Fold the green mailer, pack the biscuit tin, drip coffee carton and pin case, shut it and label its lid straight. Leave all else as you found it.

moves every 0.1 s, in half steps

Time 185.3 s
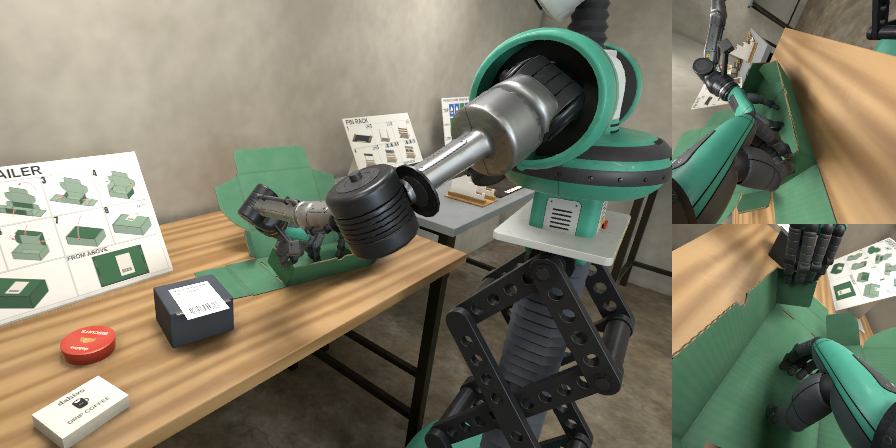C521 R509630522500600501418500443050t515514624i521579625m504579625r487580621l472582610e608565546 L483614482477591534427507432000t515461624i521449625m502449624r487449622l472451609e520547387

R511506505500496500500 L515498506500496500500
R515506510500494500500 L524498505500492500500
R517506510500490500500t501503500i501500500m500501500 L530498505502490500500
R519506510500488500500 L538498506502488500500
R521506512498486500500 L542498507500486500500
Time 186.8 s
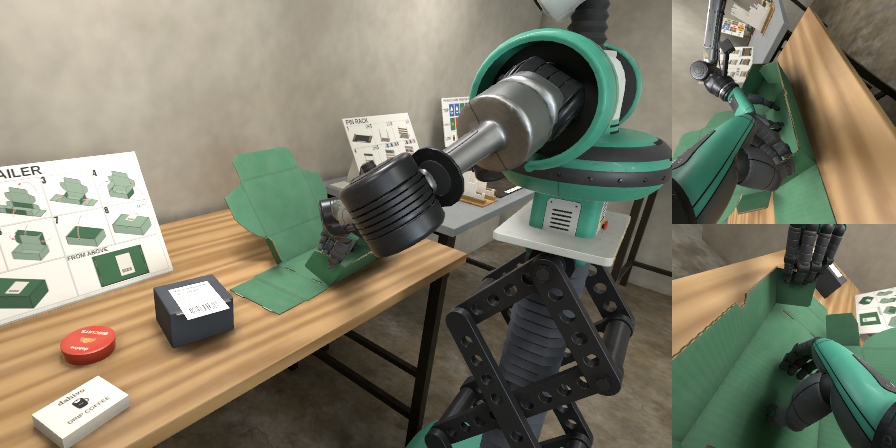C521 R520630530499600501441500419049t515515624i521579625m504579625r487580621l472582610e612564551 L509614484467591525454507412000t515461624i521449625m502449624r487450622l472451609e524541375

Ri500500501
hold
hold
Le494490501
Ri500501500 Le489484505
Le487480505
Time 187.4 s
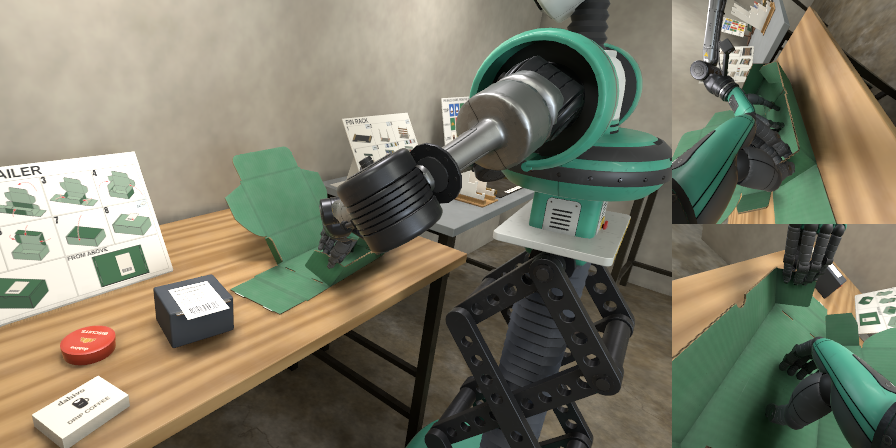C521 R520630530499600501441500419049t515515625i521579626m504579625r487580621l472582610e612564551 L509614484467591525454507412000t515461624i521449625m502449624r487450622l472451609e523539376

Rt500500499i500501499 L500500500e487480505
L498500502498498496500e487486509
R502510502 L491498507490496485500e486500519
R502514502i501501500 L482496514483492474500
R502516502 L480496516483484472500i498524487m503511495r502507497
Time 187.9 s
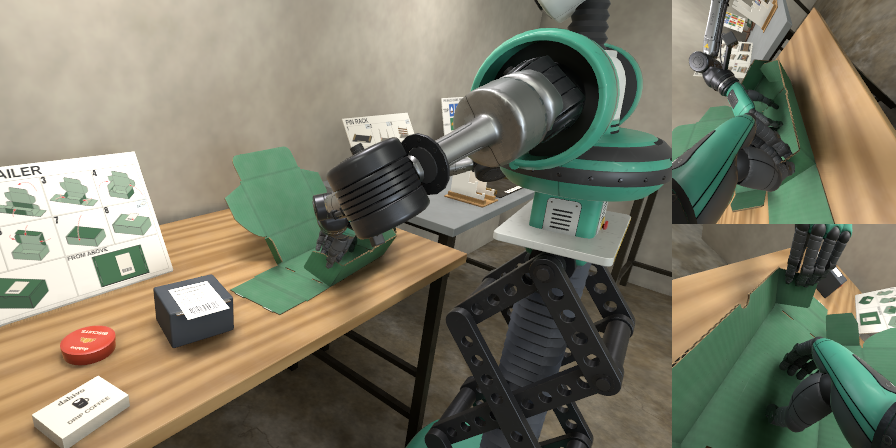C521 R520630530499600501441500419050t515514624i521579625m504579625r487580621l472582610e612564551 L508614485475595518457506410000t515461624i521449625m502449624r487451621l472451609e519538380

R502518502m500501500 L481498512487476472500
L481500510489470475500m501510495
L481502508492466479500m498506497
Rt499501501m500501501 L485502504494464483500
L488502501495462487500m501509495
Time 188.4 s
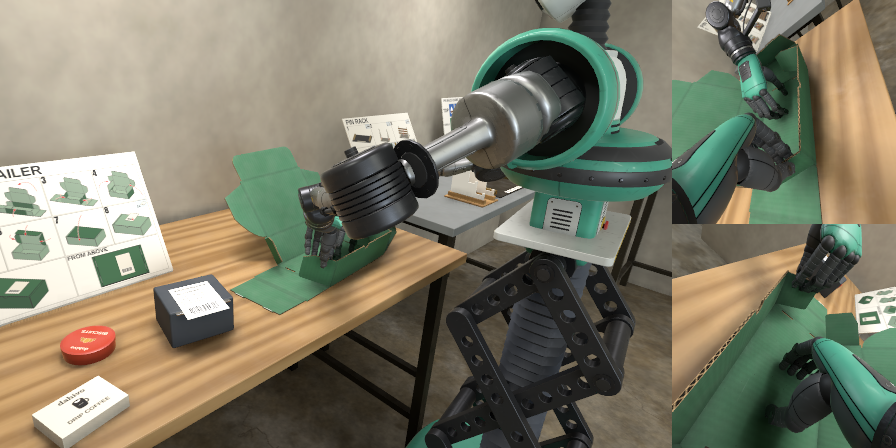C521 R519630530499600501441500420050t516514624i522579625m504579625r487580621l472582610e612564551 L504615486492599506482504402000t515461624i521450625m505449625r487451622l472451609e517539383

Ri499502501 L490502499495460489500
L490502499497458492500
Rt498501500 L494502497497458494500
R504520502 L496502496498458496500
L498500496500458496500
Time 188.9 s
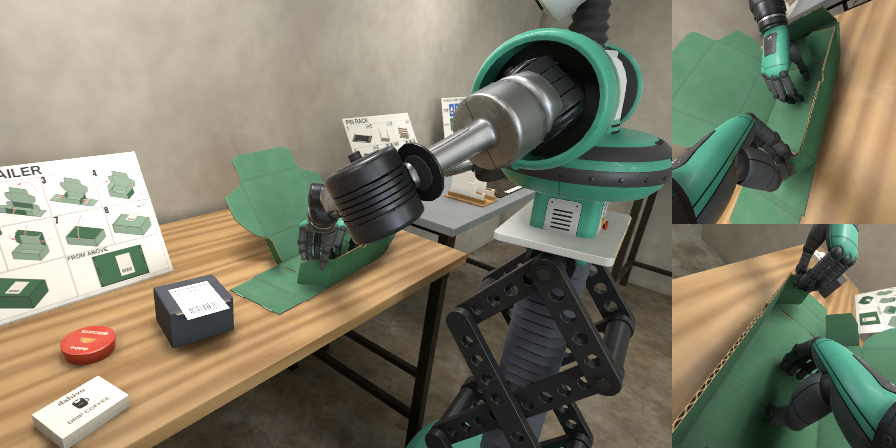C521 R519630530499600501441500419050t516514625i521579626m504579626r487580621l472582610e612564551 L503615485497600502517502401000t515461624i521450625m504449625r487450622l472451609e519540381

L498500496500458498500
Rm500502500 L498500496500458498500i498522488r502508495
L501500494500458500500
R504520502500498498500 L503500494500458500500
Rm500501500 L504498496500458500500
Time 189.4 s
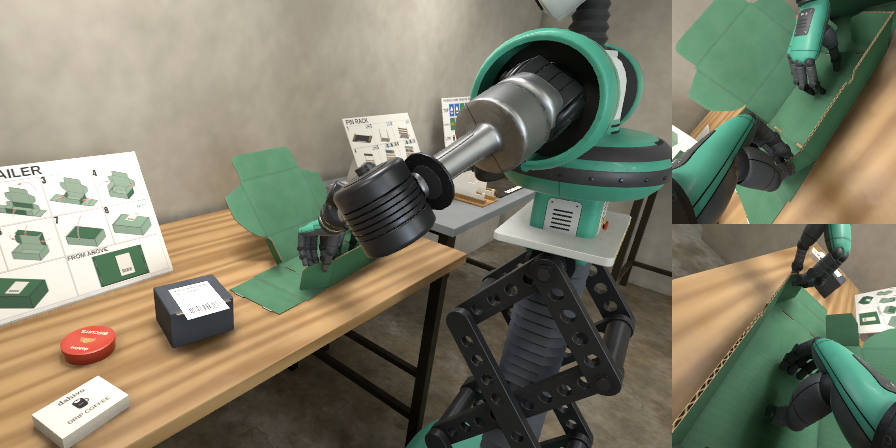C521 R519630530499600501441500419051t515514624i521579626m504580625r487580621l472582610e612564551 L503615483498600502547502412000t515461624i521450625m504449625r488450622l472451609e522544379

L504498496500456500500
Rt498502500 L504498496500456500500
R504520502500500500500 L504498496500458500500
Rm500499500 L506496497500458500500e504522515
Rt497502500 L506496499498458500500
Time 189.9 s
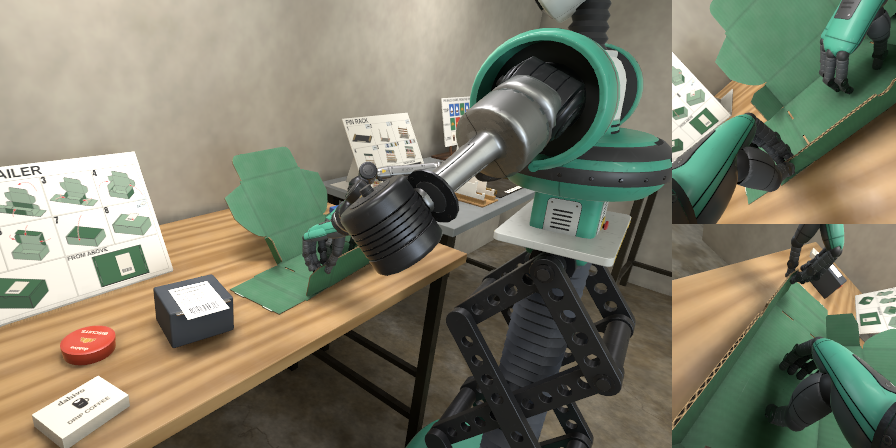C521 R519630530499600500441500419051t515514624i521579626m504580625r487580621l472582610e612564551 L505616480498600502578503437000t514461624i521450625m504449625r488450622l472451609e525549381

L506496501498458498500
Ri501502500 L508496501500458498500
L508498499500458500500
L508496499498458500500
Ri500503500 L508496501498458500500t506460476r501507496
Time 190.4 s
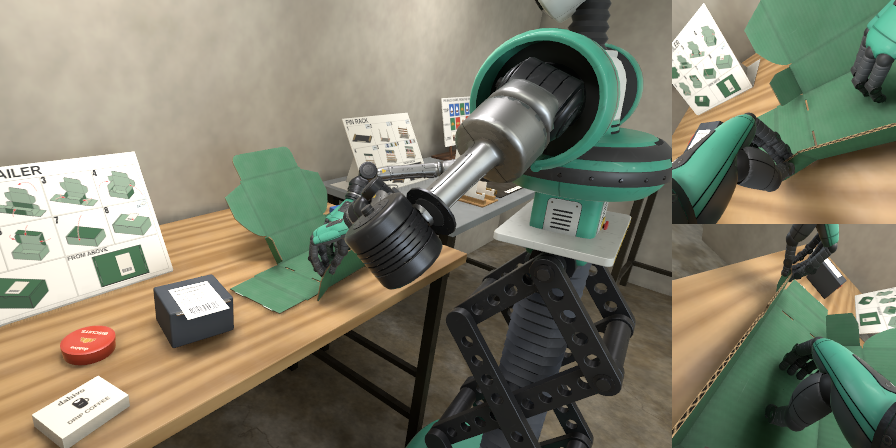C521 R519630530499600500441500419050t515514624i521579625m504580625r487580621l472582610e612564551 L507616479499600502595502469000t514461624i521450625m504449625r488450622l472451609e527557386

L508498501498458500500
Rt497503500 L510498501498458500500
L510498503498458498500
L510498503500458498500
L510498503500458500500e512526540
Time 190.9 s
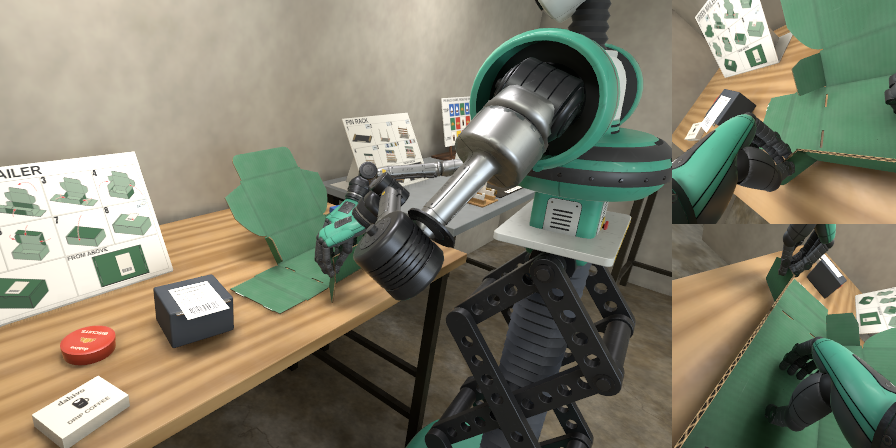C521 R519630530500600500441500419051t515514625i521579625m504580625r487580621l472582610e612564551 L510616479499600502600501505000t515461624i521449625m504449625r489451621l472451609e531566394

L510498501498460500500
Rt496503500i500503501 L508498503498460498500
L508498503498460498500t506461477i498524487r500505497
L508498503498464498500
Rm500499500 L507496507498472498500e488500535
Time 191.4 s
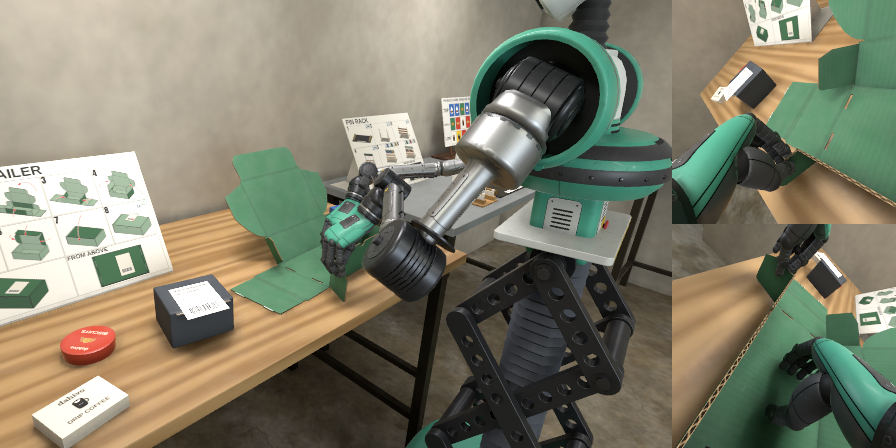C521 R519630530500600500441500419050t515514625i521579625m504580625r487580621l472582610e612563551 L512616480498600502594501535000t515461624i521449625m504449625r488451621l472451609e535572404

Rt496503499 L507498509498476498500e430450537
L506498505498472498500e394410547
L502498500498464498500i498526486r500502499e406406552
Ri500503500 L504498500498460498500e436426553
L504498502498460496500e460446550
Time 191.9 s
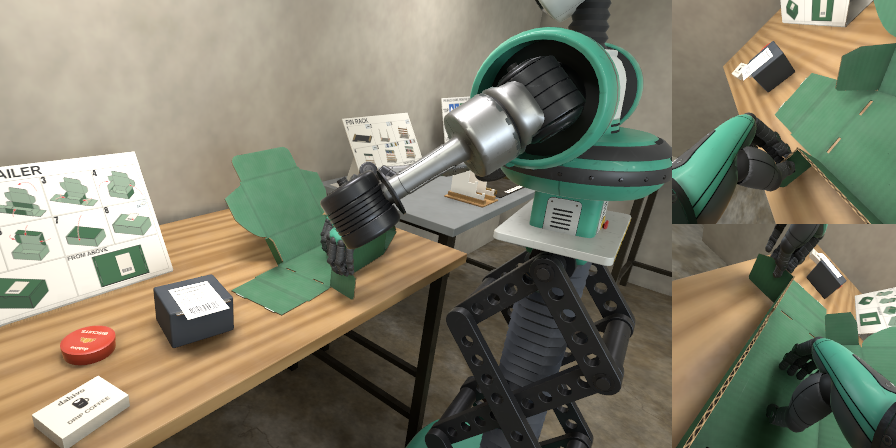C521 R520630530499600500441500419050t514515624i521579626m504579625r487580621l472582610e612564551 L514616481497600502581501559000t516460624i521448625m504449625r488451620l472451609e516555415

Rt497502500 L504498502498460496500e473460545
L504498504498460496500e484470540
L503498506498458498500e490478537
Rm500501500 L505498509500460498500t505461477i498524487m501510494e493482531
L504498504500472498500e496488520
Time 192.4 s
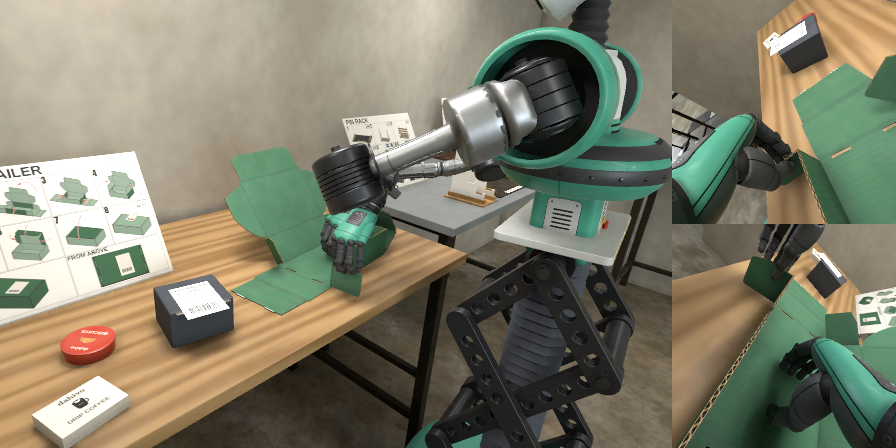C521 R520630530500600500441500419049t515515624i521580625m504579625r487580621l472582610e612564551 L515616483497600501554500584000t516461624i521449625m504449625r487450621l472451609e512548426

Ri499502500
Rt498502501
Rt498501501 Lm497509495
Lt504466482i499520490
Ri500501501 Lt501485494i499509496m499503498r501502499
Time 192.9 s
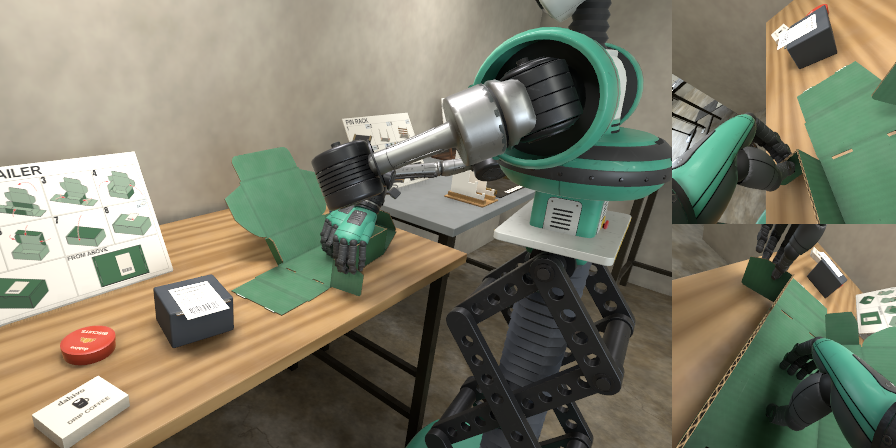C521 R520630530500600501441500419050t515515624i521580625m504580625r487580621l472582610e611563551 L516616483498600501547500588000t516461624i520449625m505449625r487450621l472451609e512547427

Ri500500501 Lt501500500i500499500m503500500r500499500
L500500498t501501500m503499500l500499500
Lt501501500i501498500m502498500r500498500l500497500
Lt500501500i500498500m501498500r500498500l500496500
Lt500503500i500494500m501495500r500494500l500494500
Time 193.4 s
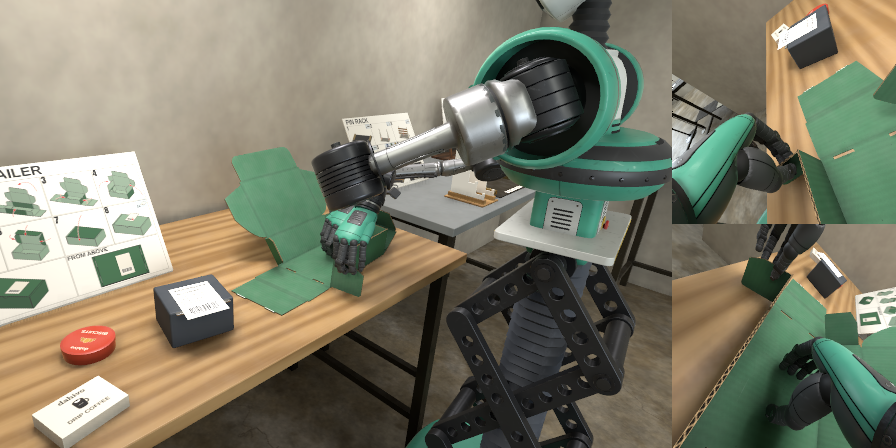C521 R519630530500600500441500419050t515514625i521580626m504580625r487580621l472582610e611563551 L516616483498600501547500588002t516464624i521447625m507446625r487448621l472449609e512547426

L498502500t499510499i500487500m500490500r500491500l500487500
Lt499514500i500486500m499486501r500487500l500484500
Ri500500499 Li500486500m497490499r501490500l500483500
Rt498501499 L496500500m498491499r500489501l500488500
Lm498495499r500492501
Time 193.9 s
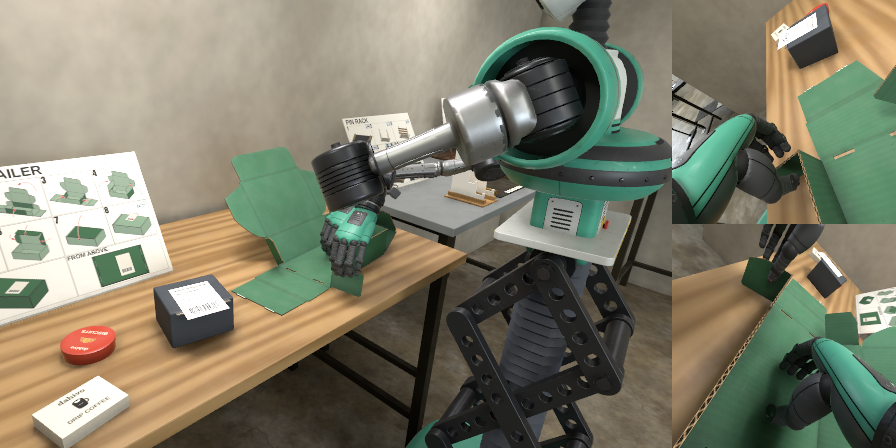C521 R519630530500600501441501419050t515515625i521580625m504580625r487580621l472582610e611563551 L516616482498600501547500588032t515478624i521430625m506432625r488433621l472429609e512547426

Ri501500500 L496498500
L498464500r500498500e484468500
L494422501500504498500e470430503
Rm500500501 L490418501498516500500m499500500e470424501
Rt498501501 L488444501498530500500e481446494
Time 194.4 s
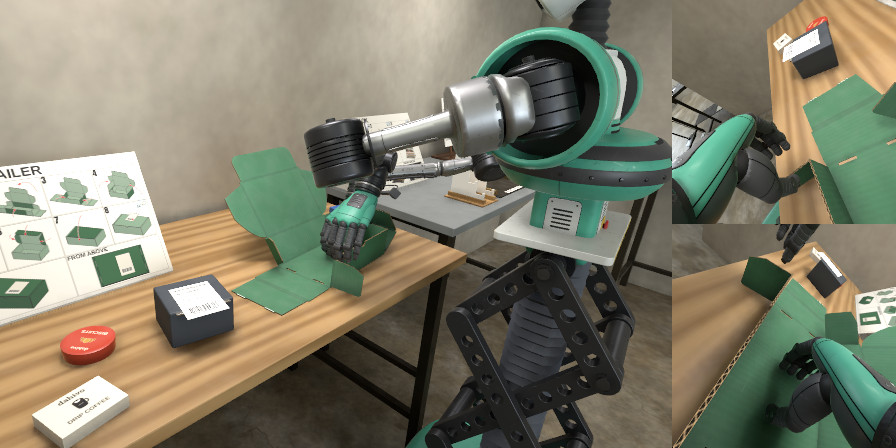C521 R519630530499600500441500419051t515514624i521580625m504580625r487580621l472582610e611563551 L515604482498600502551499586035t515479624i521429625m504428625r487428622l472426609e508537426

Ri500499501 L486472500498538502500e487466489
L482482502498540502500
L480486502498540502500
L482488502498540500500
L482490502498540502500
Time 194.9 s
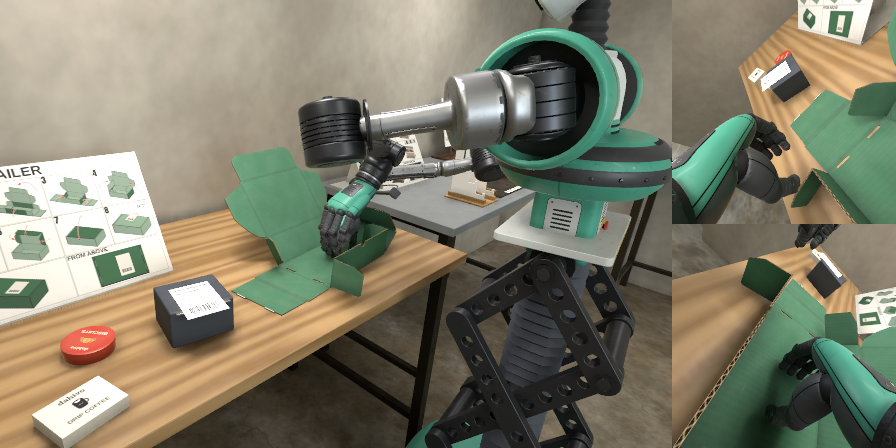C521 R519630530499600500441500419050t515514625i521579626m504579626r487580621l472582610e611564551 L511599482497600501575501566035t515479624i521429625m504428625r487428622l472426609e505530422

Rt497502500 L482490502498540502500
L482490502498540502500
L482490502498538500500
L481492504500540500500e497474468
L481492504500540502500e498472466
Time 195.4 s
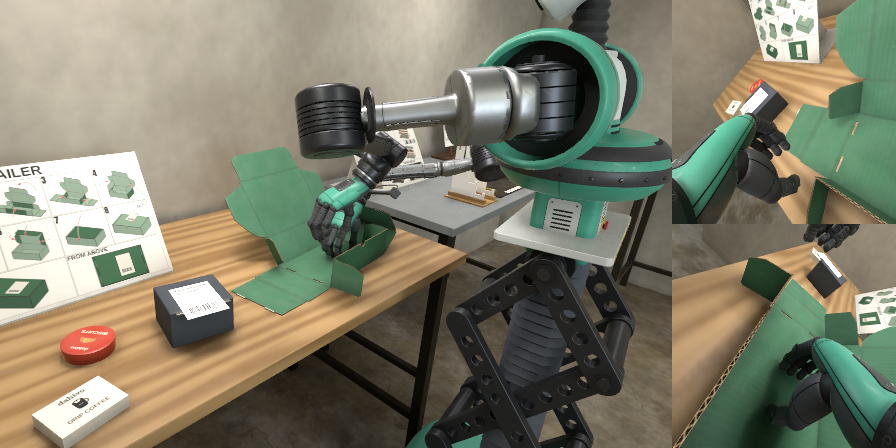C521 R519630530499600500441500419050t515514625i521579626m504579626r487580621l472582610e612564551 L507596482497600500593503536035t515479624i521429625m504428625r487428622l472426609e504524414

Rm500501500 L482490502500540502500
Ri499499499 L484492502498540500500
L481492504498540500500
Rm500500499 L481494504500540502500
L481494504500540502500
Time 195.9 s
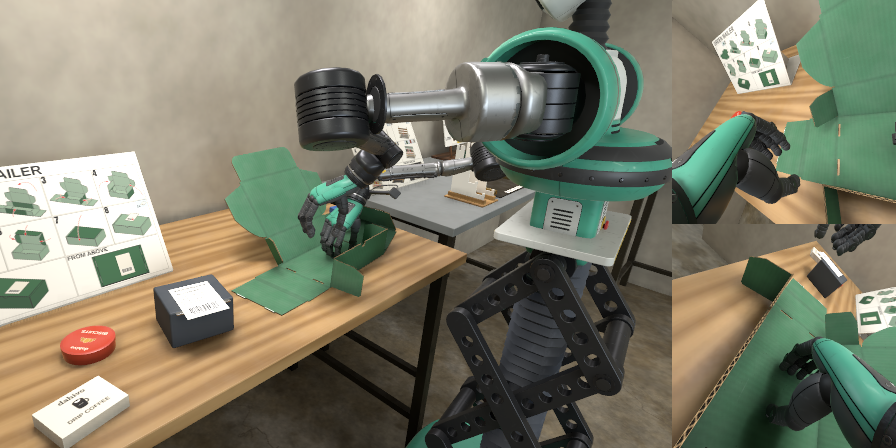C521 R519630530500600501441501419049t515514625i520578625m504580625r487580621l472582610e611563551 L502594483496600501600504496035t515479624i521429625m504428625r487428622l472426609e505520405

Ri501501501 L481494506500538500500
Rt498501499 L481494506500538500500e510486461
Rm500500501 L481496506500540500500e510484459
L481496506500540500500e512488461
L481498504500540500500e514494463
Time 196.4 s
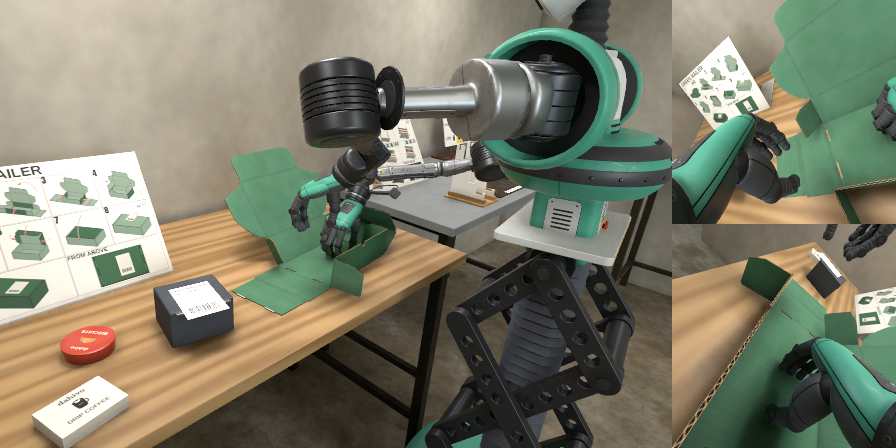C521 R519630530499600500441500419050t515514624i521578625m504580625r487580621l472582610e612564551 L499592484496600502594505465035t515479624i521429625m504428625r487428622l472426609e507517395

Rt498501500i501502500 L481494506502540500500e514490463
L483498506502540500500
Rt498501501 L483498508500540500500
L481498508500540500500
Ri500503501 L481500508500540500500
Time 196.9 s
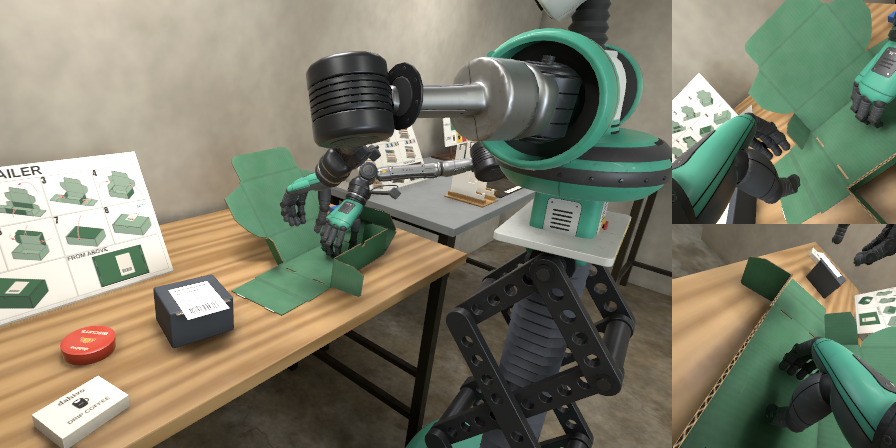C521 R519630530499600500441500419050t515514624i522579625m504579625r487580621l472582610e612564551 L494591486496600503573505432035t515479624i521429625m504428625r487428622l472426609e510515387

L481500508500540500500
L481500508500540500500
L481502508500540498500
Ri500503500 L483502508500540498500e497482506
Rt498501500 L483502508500540500500
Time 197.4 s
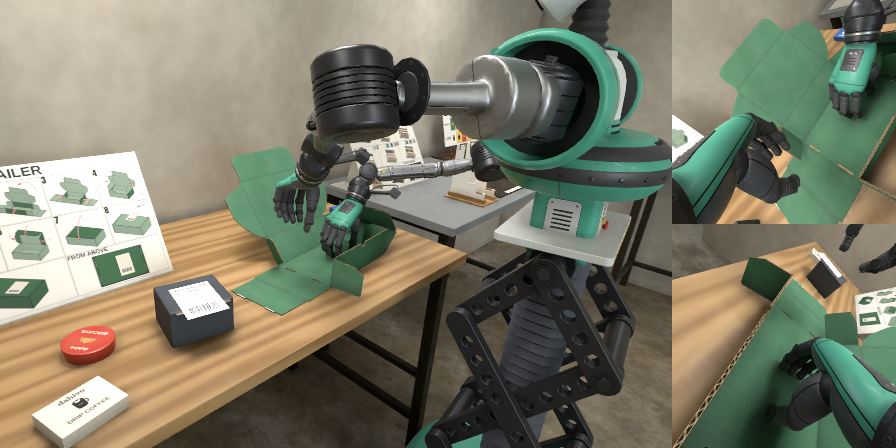C521 R519630530499600500441500419049t515515624i521579626m504579626r487580621l472582610e612564551 L490591487498600504544505410035t515479624i521429625m504428625r487428622l472426609e511512386

L481500510500540500500e495492511
L481502508500540500500e495504511
R504520500 L481500510500540500500e495508511
Rt498500500i499503500m500499499 L481500508500540500500e492508517
L481502508500542500500
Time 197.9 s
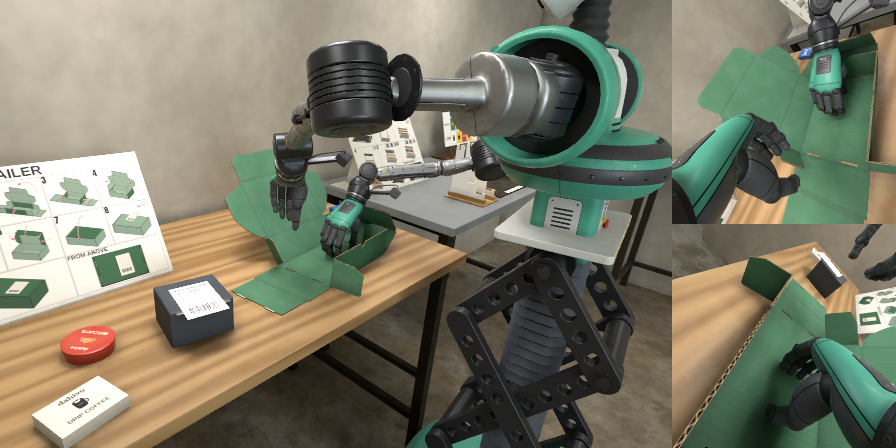C521 R519630530499600501441500419049t515515624i521579625m504579625r487580621l472582610e612563551 L486591490499600505511505401035t515479624i521429625m504428625r487428622l472426609e509512389

L483504510500540500500
Ri500503500m500501500 L487500509500528498500
Rm500501501
L498500502500504500500
Rt499500500
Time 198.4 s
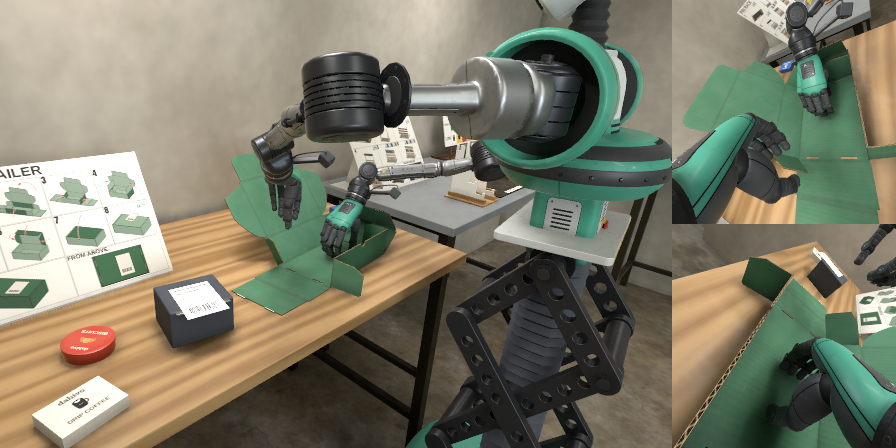C521 R520630530500600501441500419050t514515624i521579625m504579625r487580621l472582610e612563551 L484591491500600505491505401035t515479624i521429625m504428625r487428622l472426609e508515393

hold
hold
L498502500
Rt500500501 Li501499500
Ri501503501 Lt500506501i501492502m500496501r500503499
Lt500517501i502481502m501485502r501518489l502511497
